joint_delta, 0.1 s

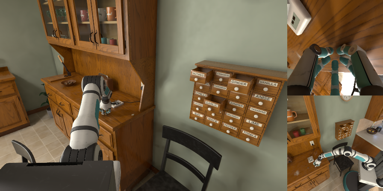R joints -4 58 66 24 29 -149, 852 108 23, 46 23 -86, -67 73 -16, 24, tips 0 -20 147, 19 -6 147, 11 16 146, -12 16 146, -19 -6 146. Torso joints 727. Camera -329 -195 709, 91 -3 -42, -3 -100 0

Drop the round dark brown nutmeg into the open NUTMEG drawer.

R514468560517486477501t500500499i500501500m501500500r500500500l500500500
